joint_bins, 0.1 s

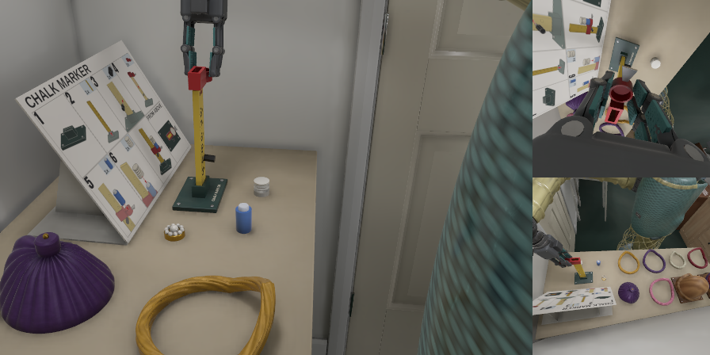R joints 105 7 79 62 123 91 79, 832 150 263, -24 13 -96, -43 -90 -2, 34. Torso joints 566. Camera -90 351 518, 83 -30 -47, -34 -94 1

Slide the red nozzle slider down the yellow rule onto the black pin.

128 128 128 128 128 128 128 56 128
